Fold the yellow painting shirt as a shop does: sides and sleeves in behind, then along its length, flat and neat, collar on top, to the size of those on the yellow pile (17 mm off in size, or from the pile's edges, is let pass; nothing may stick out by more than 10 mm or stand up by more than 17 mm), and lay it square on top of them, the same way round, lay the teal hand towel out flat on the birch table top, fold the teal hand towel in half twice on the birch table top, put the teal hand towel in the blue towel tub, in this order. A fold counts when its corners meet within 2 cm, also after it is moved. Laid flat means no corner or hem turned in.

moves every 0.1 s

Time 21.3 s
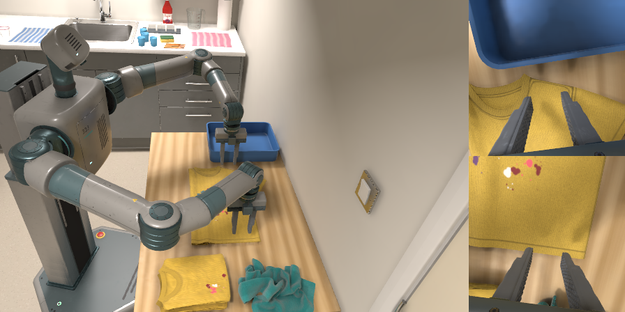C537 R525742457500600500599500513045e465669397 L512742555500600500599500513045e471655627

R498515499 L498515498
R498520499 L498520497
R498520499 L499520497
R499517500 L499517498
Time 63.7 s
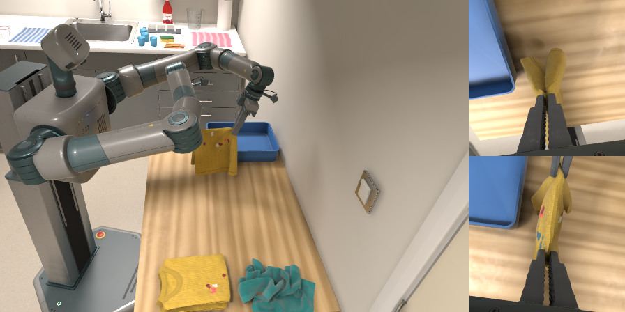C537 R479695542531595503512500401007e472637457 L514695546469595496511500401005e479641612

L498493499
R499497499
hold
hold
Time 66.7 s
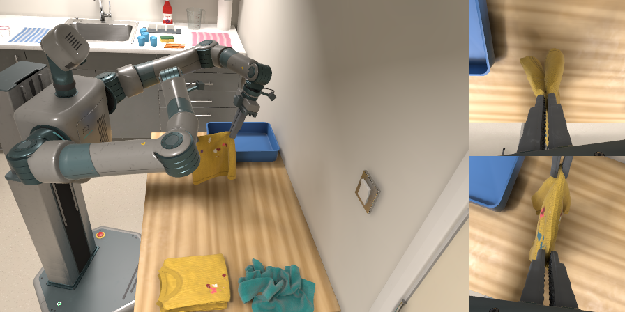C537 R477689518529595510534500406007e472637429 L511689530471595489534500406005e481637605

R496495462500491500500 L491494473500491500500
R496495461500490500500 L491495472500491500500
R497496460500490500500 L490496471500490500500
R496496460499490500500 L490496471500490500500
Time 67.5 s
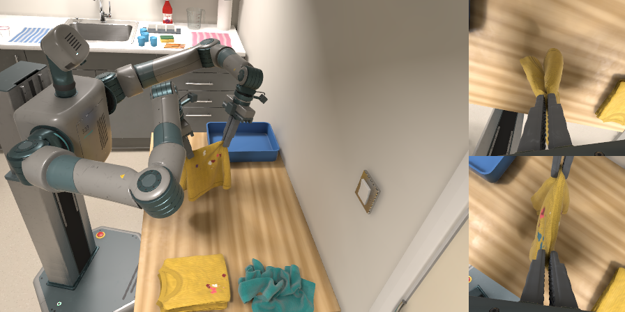C537 R475687490526595517557500418007e464643397 L504687510474595482556500417005e483632597

R495497453500486500500 L484497464500486500500
R495498451500486500500 L483497464500486500500
R495498451499486500500 L481497463500486500500
R495498450499486500500 L480497463500486500500
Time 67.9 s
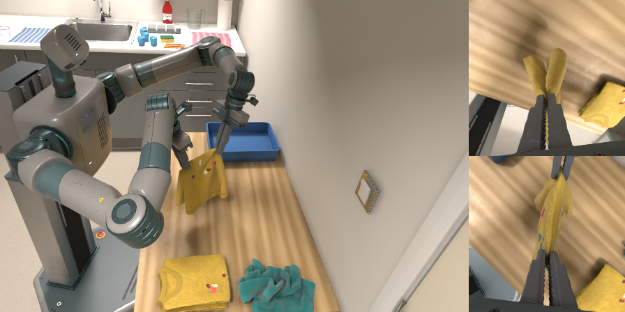C537 R473686474522595522570500428007e454649379 L499686498478595479569500428005e484628591

R495498450499486500500 L479498463499486500500
R494498450500486500500 L479498463499486500500
R494498451500486500500 L478498462499486500500e501486476
R494498452500487500500 L478497463500486500500
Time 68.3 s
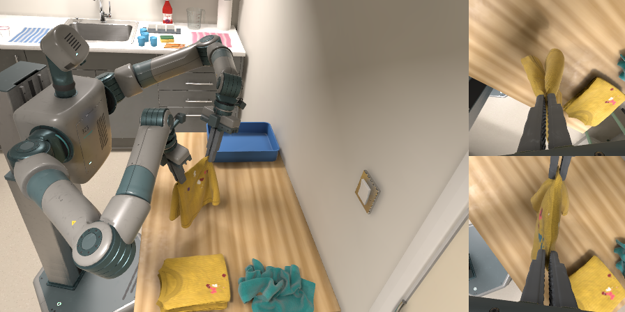C537 R471686456518595525581500441006e441655364 L492686485482595475580500441005e484624584

R494498453499487500500 L478498463500486500500
R493498454499486500500 L478498464500486500500
R493498456499486500500e463507473 L478498465499486500500
R493498458499486500500e466507477 L479498466499486500500
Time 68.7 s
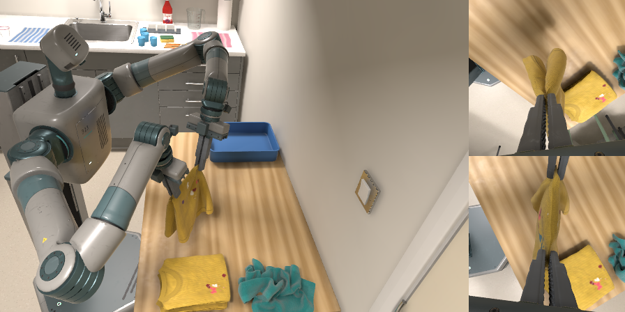C537 R469685440514595528589500455006e427659353 L484685472486595473589500455005e483618574

R493498460499486500500e469508480 L479498468499486500500
R493499463500486500500e472508484 L480499469500487500500
R493499466500488500500 L481499470500488500500
R492500467500490500500 L481500471499490500500
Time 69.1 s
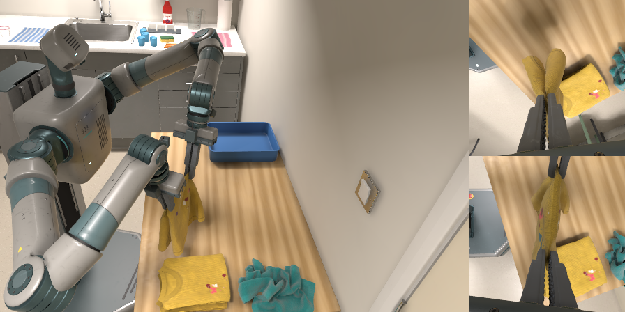C537 R466685426509595530595500470006e416661346 L477685460491595471595500470005e481612564

R492499468499491500500 L481499472499491500500
R492499469499492500500 L481499473499492500500e492487470
R492499470499492500500 L481499473500492500500
R492499470500492500500 L481499473500492500500
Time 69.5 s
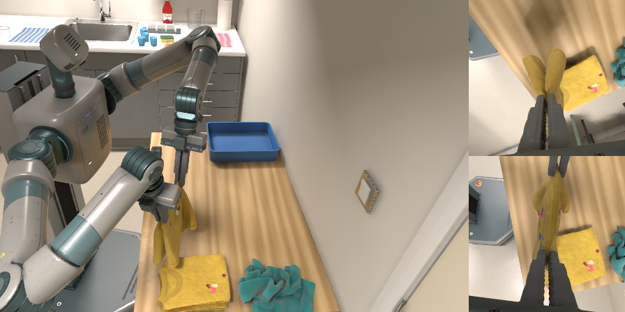C537 R464685415506595530598500480006e407663342 L470685450493595470598500480005e478608555

R492499471499492500500 L481499473500492500500
R492499472499492500500 L482500474499492500500
R492500473499492500500 L482500475499492499500
R491500473500492500500 L482500475499492499500
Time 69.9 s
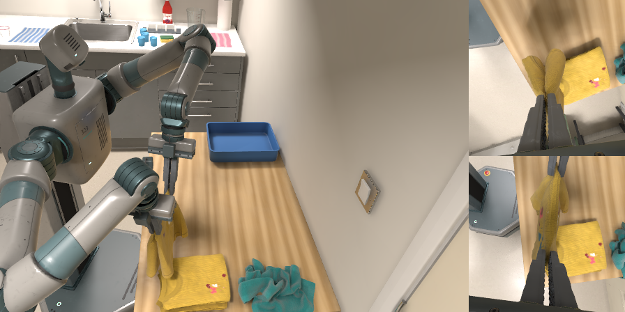C537 R461686404503595531599500489006e400663340 L464686441496595469599500489005e474604544

R491500474500492500500 L481500475500492500500
R491500475499492500500 L481500475500492500500
R491500476499492500500 L481500476500492500500
R491500478499492500500 L481500477499491500500
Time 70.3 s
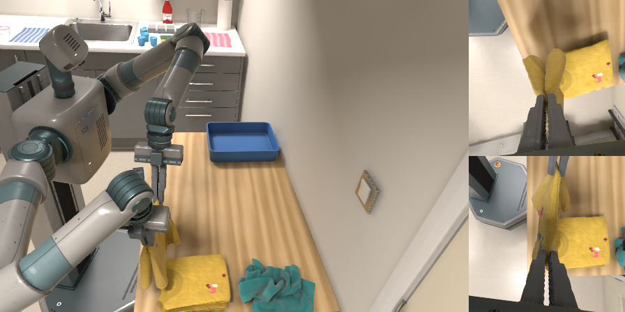C537 R458686395500595531600500499006e394664338 L457686432500595470600500498005e469600534

R491500478499492500500 L481500478499491500500
R490500480500492500500 L482500478499492500500
R490500481500492500500 L482500478500492500500
R490501483500492500500 L483500480500493500500e482494472
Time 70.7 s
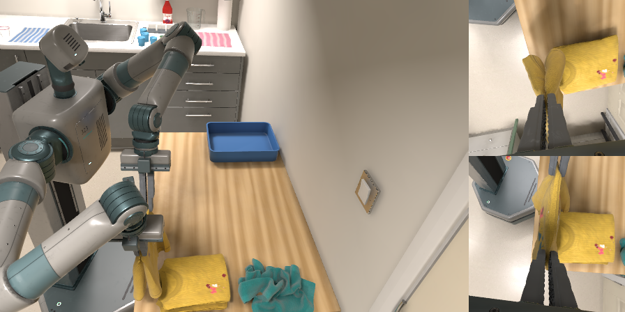C537 R455687388497595531600500508006e389664337 L451686424503595470600500509005e463598525

R493500489 L487500486500495500500
R496499495499497500500 L493500494499497500500
hold
hold
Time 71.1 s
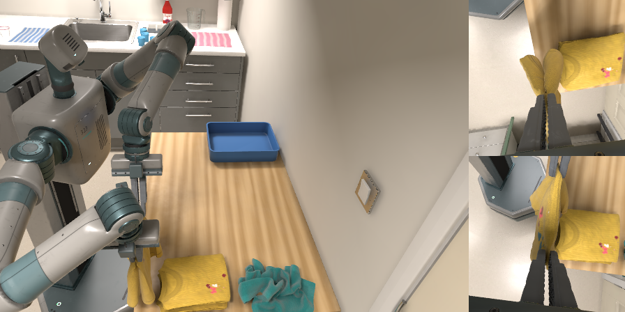C537 R453687384496595530599500513006e388664337 L448687420504595470599500513005e460596520

hold
hold
hold
hold
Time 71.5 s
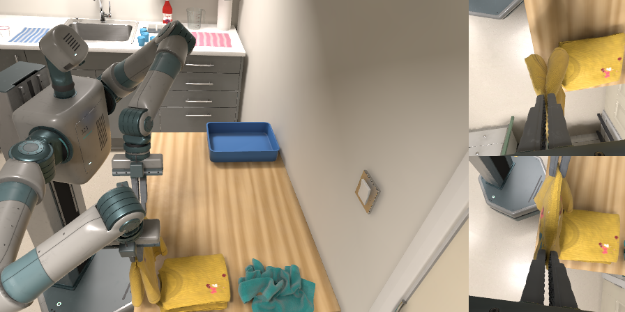C537 R453687384496595530599500513006e388664337 L448687420504595469599500513005e460596521

R499499502 L499498502
hold
hold
R499498502 L499499502
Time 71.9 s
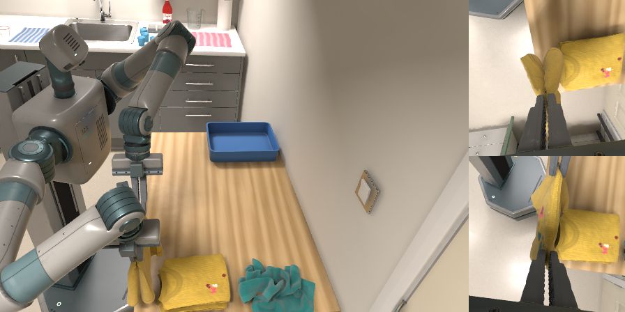C537 R453687385496595530599500513006e388664337 L448687420504595469599500513005e460596521

hold
hold
hold
hold
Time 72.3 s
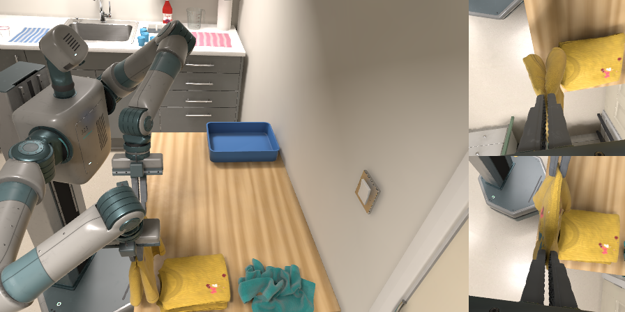C537 R453687385496595530599500513006e388664337 L448687420504595469599500513005e460596521

R499499501
hold
hold
hold
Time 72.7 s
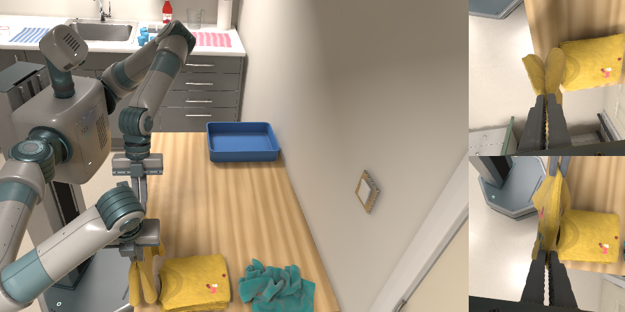C537 R453687385496595530599500513006e388664337 L448687420504595469599500513005e460596521

hold
hold
hold
hold
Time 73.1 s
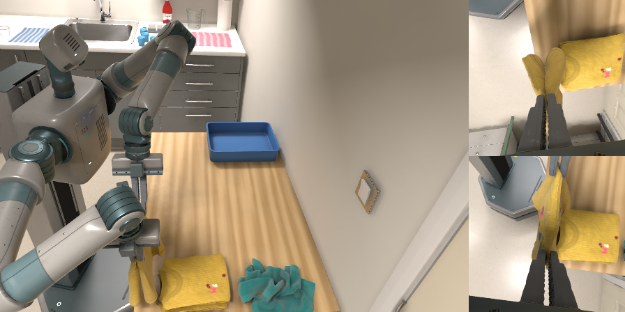C537 R453687385496595530599500513006e388664337 L448687420504595469599500513005e460596521

hold
hold
hold
hold
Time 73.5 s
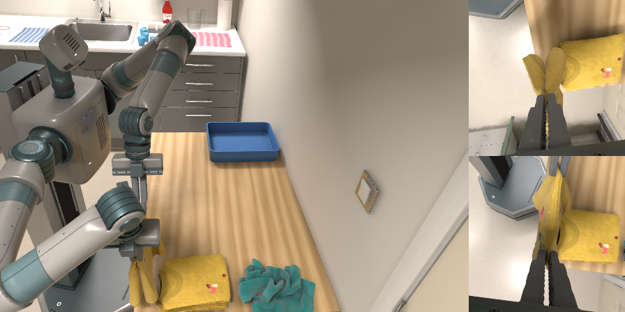C537 R453687385496595530599500513006e388664337 L448687420504595469599500513005e460596521

hold
R500503507 L500503509
R502507513 L502507516
R505510516e504502500 L504511521
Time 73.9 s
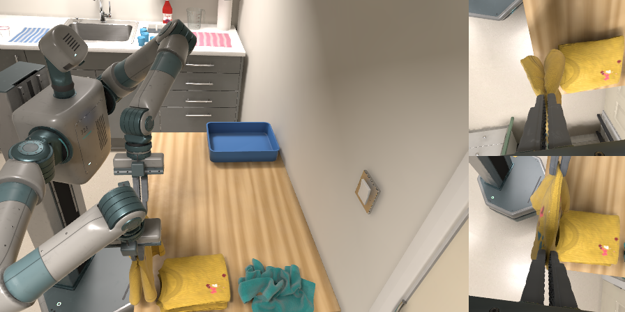C537 R454689387496595530599500513006e388665337 L449688423504595469599500513005e460595522

R506511516 L506512521
R508512513 L507512517
R509512510 L508512512501500500500
R511513506 L510513508
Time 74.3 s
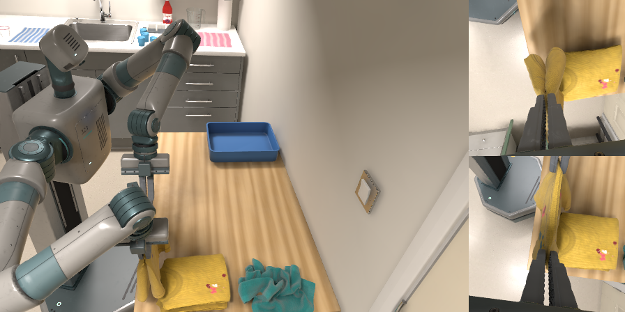C537 R457693391496595530599500513006e391665338 L452693428504595470599500513005e463596526

R512513504 L512513505
R514513503 L514513503
R516513503 L516513503
R517513502 L517513503
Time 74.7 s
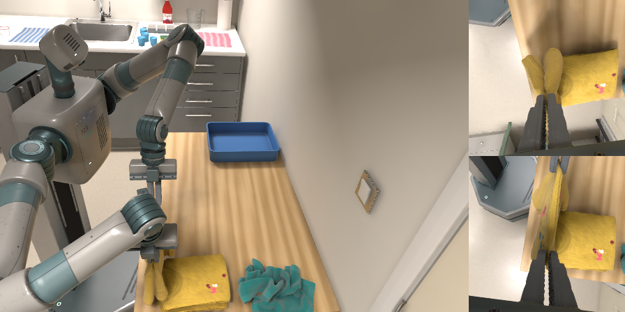C537 R462698391496595530599500513006e394667339 L457698429504595470599500513005e466600527

R517513501500500499500 L517513503
R517513501 L517513502
R517512501 L517512501
R517512501 L517512501
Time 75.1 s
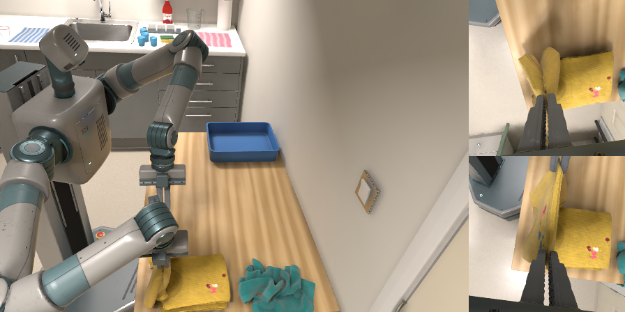C537 R469703391496595531599500513006e398670340 L463703429504595470599500513005e470604527

R517512501 L517512501
R518512500 L518512500
R518512499 L518512499
R518512498 L518512498
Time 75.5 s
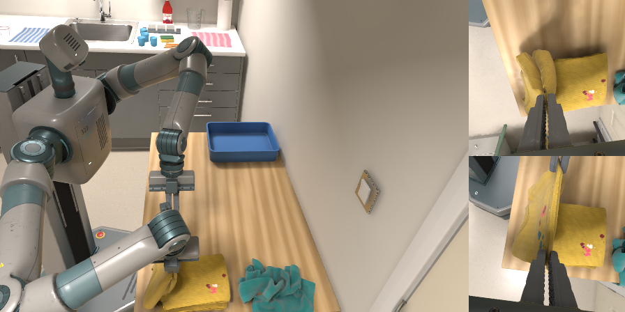C537 R475708391496595531599500513006e403672341 L470707428504595470599500513005e473609527

R518511498 L519512498
R519511497 L519511498
R519510498 L518510498
R513507498 L512507499
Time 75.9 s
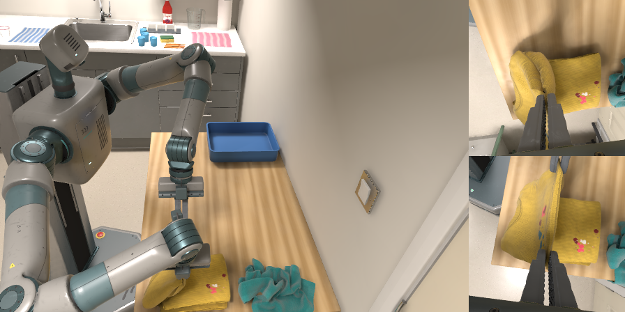C537 R482712389496595531599500513006e407674343 L476712427504595470599500513005e476614526

L506503500
hold
hold
hold
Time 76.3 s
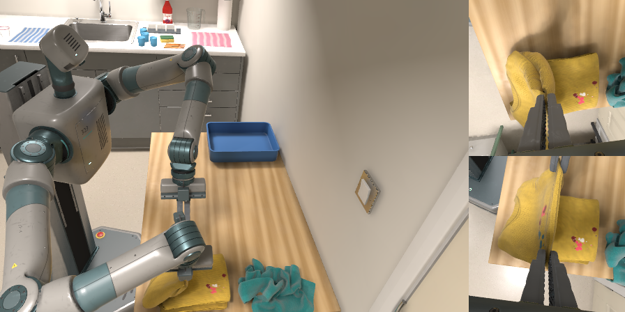C537 R483712389496595530599500513006e408675344 L477712427504595470599500513005e476615526

hold
R500499502
R500498502 L500499502
hold
hold
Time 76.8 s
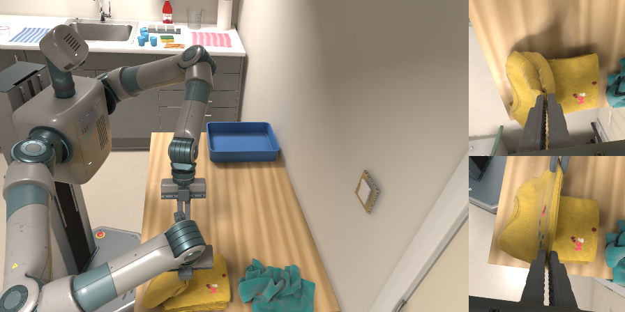C537 R483712389496595530599500513006e409675344 L478712427504595470599500513005e476615526

hold
R506504502500500502500 L506504502499500502500
R513510503499500504500 L513510503499500503500
R519515504499499505500 L518514504499499505500
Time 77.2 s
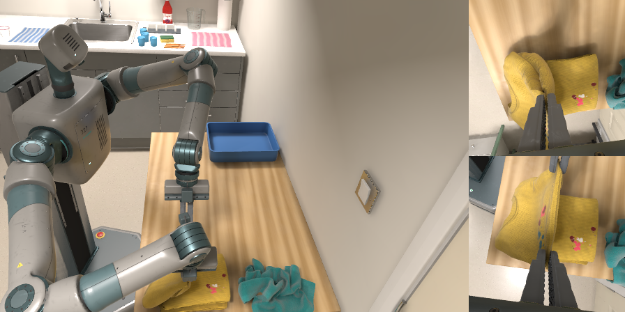C537 R486714390494595530599503513006e411675345 L480714427501595469599503513005e478618527

R520516504499499506500 L520516505499499506500
R519515503499500505500e527499514 L519515504499499506500
R517513503498500505500e525492513 L517514504499500505500
R516512503498500505500e525493514 L516513504499500505500
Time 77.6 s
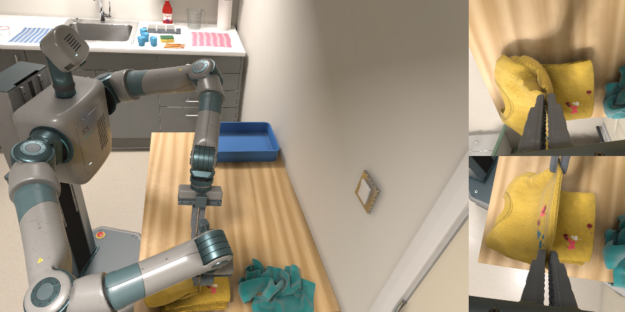C537 R493720390486595529599510513006e420676349 L487720428495595469599510513005e483628530

R516513504498500505500e525494515 L516513504499500505500
R516514504499500505500e524494515 L517513504499500505500
R516513503499500505500 L516514504499500505500
R515512502498500505500 L515513504499500506500
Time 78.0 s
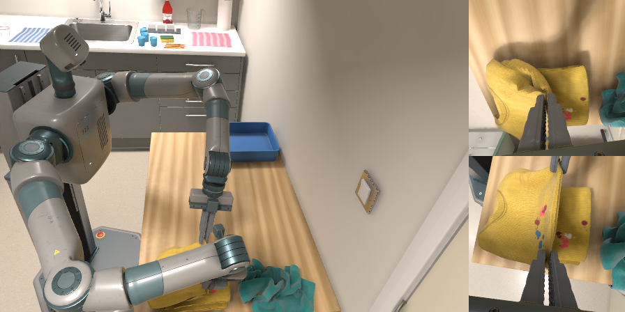C537 R498725391480594529598517513006e428673354 L493725429488594468598516513005e486636531

R514512503498500506500e527497520 L513512503499500507500
R514511504498500506500e528493521 L513511503499500507500
R513511503498500506500 L513512503498499507500
R512511503498500506500 L513512504498499506500
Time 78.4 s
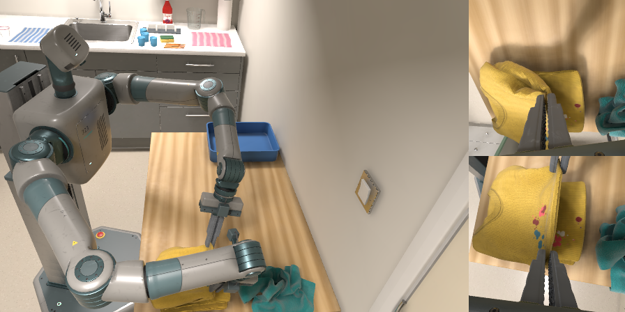C537 R504730392473592527596525513006e436672360 L498730429480592467596525513005e489645532

R512511503499500506500e526499524 L512511504499499506500
R511511503499500507500e528497527 L511510503499500506500
R511510502498500506500e529497528 L511510503499500507500
R511509502498500506500e528500530 L511510502499500507500
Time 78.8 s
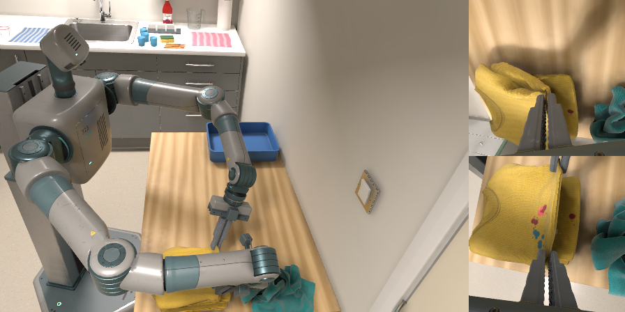C537 R508734392465590527594533513006e445671368 L503734430473590466594533513005e490653531

R510509503498500506500 L509510503499500506500
L505507502499500504500
R502502502 L502502502
hold
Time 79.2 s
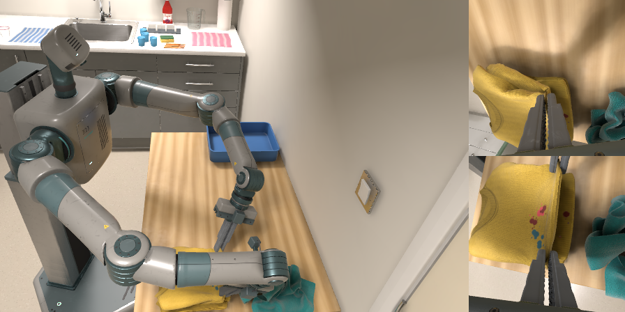C537 R510736393461588526592537512006e451672374 L505736430469588465592537512005e490659530

hold
hold
hold
R499499501
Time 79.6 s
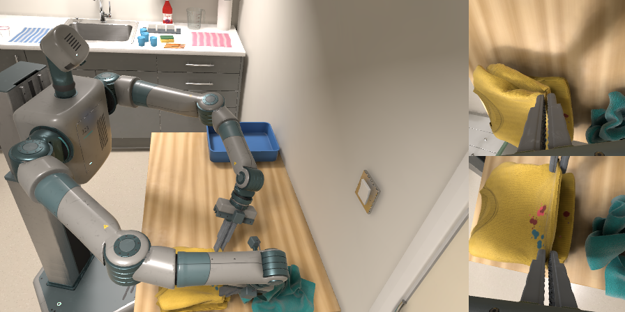C537 R510736393461588526592537512006e451672374 L505736430469588465592537512005e490659530

R494494500500500498500 L494494500500500498500
R485484498501500494500e478488474 L485484499501500494500
R476475497502500490500e464481459 L477476498502500490500
R471470497502500487500 L472470497502500487500
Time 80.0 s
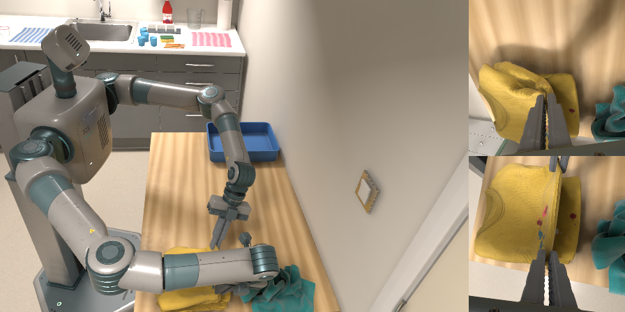C537 R506731392468591526595530513006e444668366 L500731429476591466595530513005e490652531

R471469497503500487500 L471469497502500487500e491450499
R473469498503500487500 L474470498502500487500
R475469498503500489500 L475470499502500489500
R474468498502500491500 L475469498501500491500
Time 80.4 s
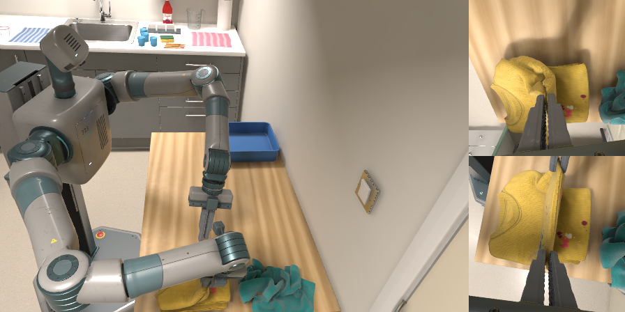C537 R497721391482594528598515513006e427664353 L491721428491594468598514513005e486634531

R474466498501500493500 L474468499501500493500
R473466499501500494500 L474467499501500494500
R475466499501500494500 L475467500501500494500
R476467500501500494500 L476467500501501495500
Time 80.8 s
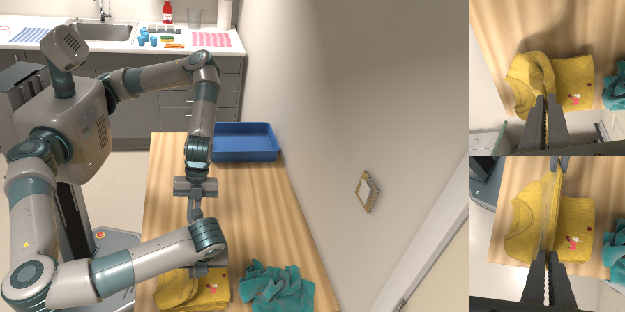C537 R488710390490595529599506513006e416660346 L483710428498595469599507514005e480621530

R478468501501500495500 L478468501501501495500
R480470502501500495500 L481470502501500495500
R483471503501500496500 L483471504501500495500
R486472505 L485473506
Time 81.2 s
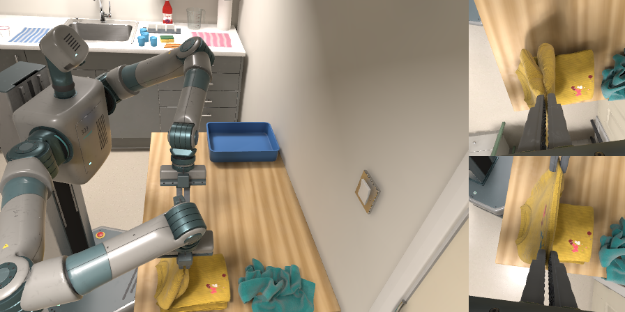C537 R481700391496595530599500513006e408657343 L476700428504595470599501513005e475610530

R487472507 L487473508
R488473510e498489500 L488473510
R489474513 L489474513
R489476515 L489476515
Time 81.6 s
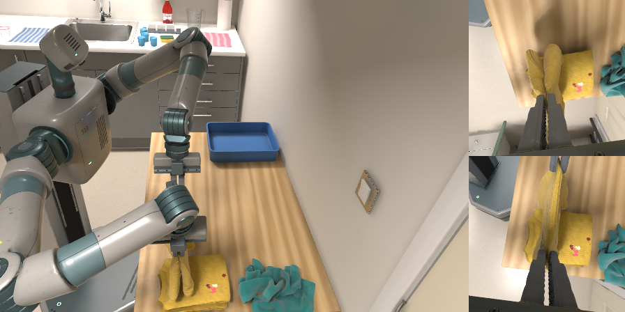C537 R478691394496595530599500513006e406654343 L472691432504595470599500513005e472604534

R490480517 L490480517
R491485518 L492485518
R493490520 L493491521
R495495522 L495495523e498492518
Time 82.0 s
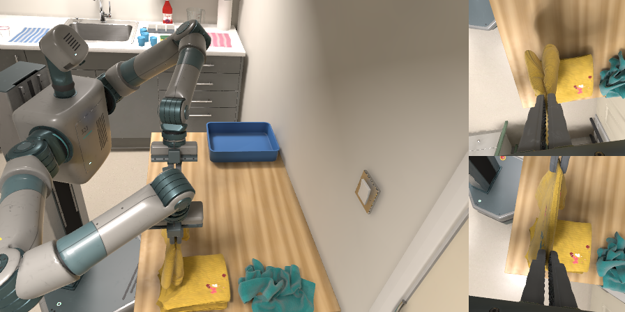C537 R475686400496595530599500513006e407652343 L470686438504595470599500513005e471600540

R496498526 L495497526
R496499530 L495499530
R495499534 L495499534
R495499538 L496500538
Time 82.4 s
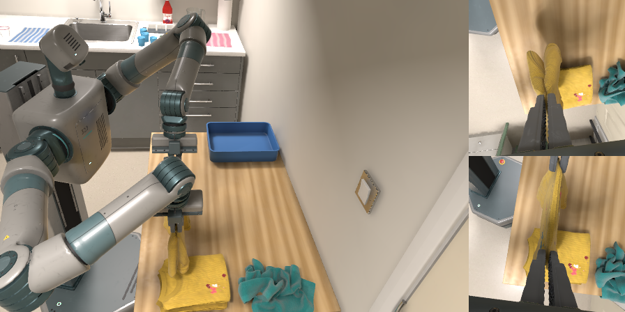C537 R474686410496595530599500513006e411651345 L469686448504595469599500513005e470597548

R495500541e517495509 L496500541
R495500543e520495511 L495500543
R495500544e521494512 L495500545
R495500545e523493514 L495500546
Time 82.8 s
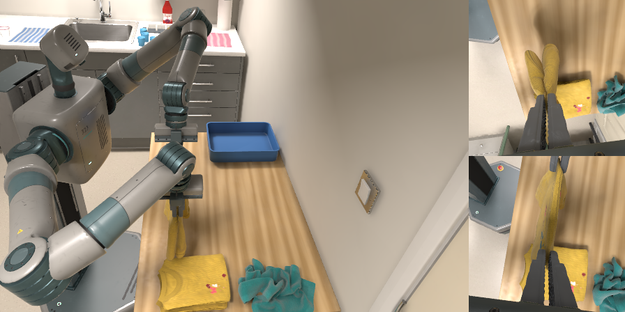C537 R473686425496595530599500513006e417649348 L468686463504595469599500513005e470595562

R496500546 L496501547
R496501547 L496502547
R496501546 L496502546e494503543
R496501545e529500521 L496501545e492503543
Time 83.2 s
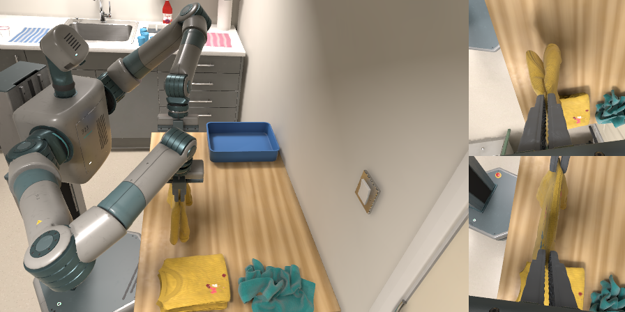C537 R473687441496595530599500513006e426646354 L467687478504595469599500513005e469596578

R497501543 L496501544
R497501542 L497501542
R497501539 L497502539
R498502535 L498502535
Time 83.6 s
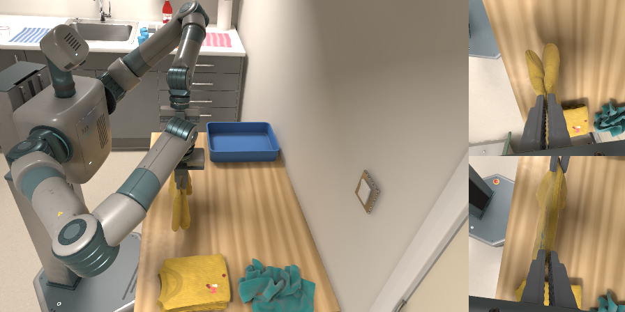C537 R472688455496595530599500513006e436646361 L467688492504595469599500513005e466598592

R499502532 L498502532
R499503529 L499503529e492508528
R499504527 L500504527
R500505525 L500505526
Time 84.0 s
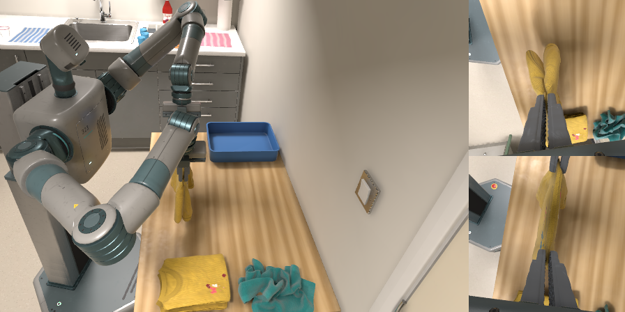C537 R473689465496595530599500513006e443645368 L467689502504595469599500513005e463601603

R500506524 L500506524
R501507523 L501507523
R501509522 L501509523
R502509521e513502515 L502509522
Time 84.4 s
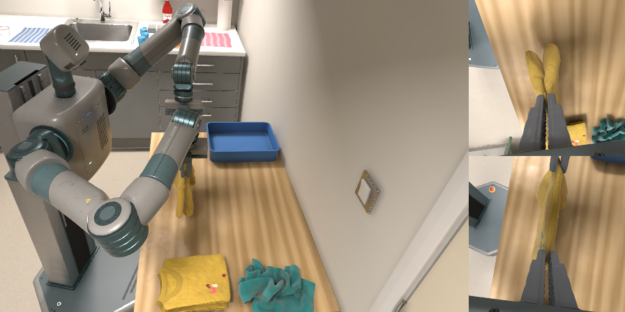C537 R473692473496595530599501513006e449645374 L468692511504595470599500513005e461605612

R502510520e512501515 L502510521
R503510519 L502511519
R503511518 L502512518
R504511516 L503511516
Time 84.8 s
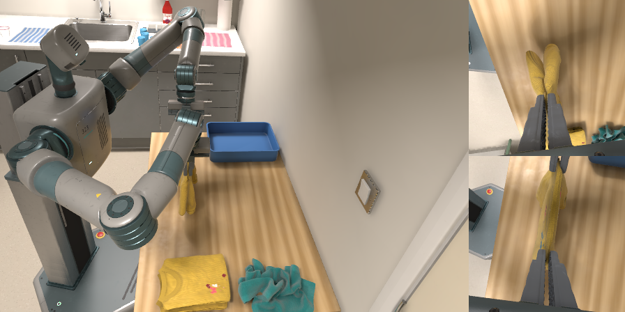C537 R475696480496595530599500513006e453646379 L470696517504595470599500513005e460610619

R503509513 L503509513e497509511
Le498504506
R499502503
L499499500
